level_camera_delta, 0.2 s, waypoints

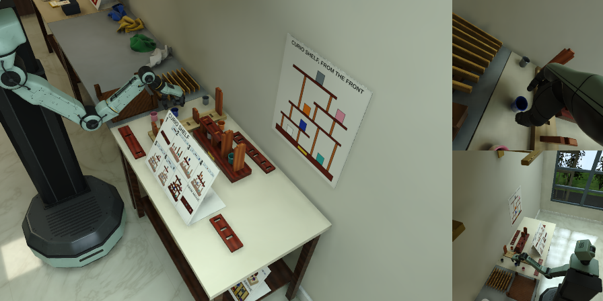R -230 1257 1542, 0 100 0, 95 0 32, 43, tips 20 13 149, 20 98 150, 8 53 90, -14 48 80. Base. Camera 2111, 3 72 70, 100 -4 0

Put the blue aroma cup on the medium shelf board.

R500532500500500500484t500512500i500488500m500500500r500499499
